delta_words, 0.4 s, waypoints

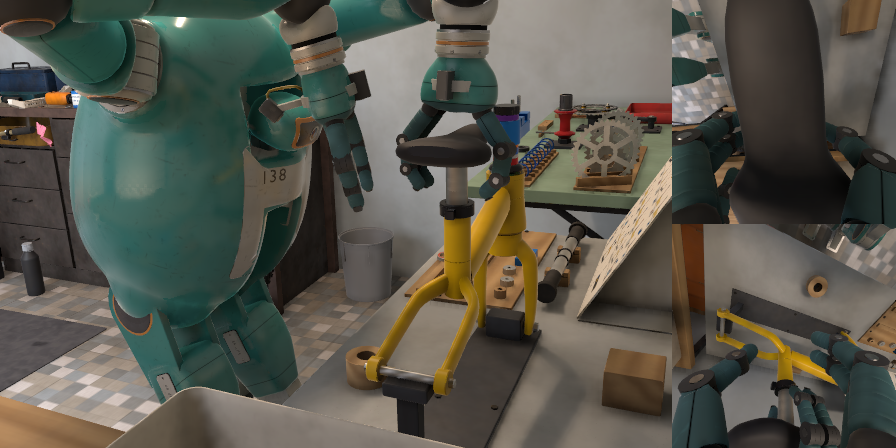R 12 212 815, 22 98 -1, 5 0 100, 58, tips 0 -38 145, 12 37 147, -12 37 147. L 126 211 807, -8 100 -3, 80 4 -60, 66, tips 0 44 141, 12 -40 142, -12 -39 142. Base. Camera 522, -2 30 95, 100 6 0

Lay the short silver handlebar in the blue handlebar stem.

R right 0 close 1t500501500i500500500m500500500 L right 2 up 5 near 1 open 27t500513505i500485505m500485505 B500500500
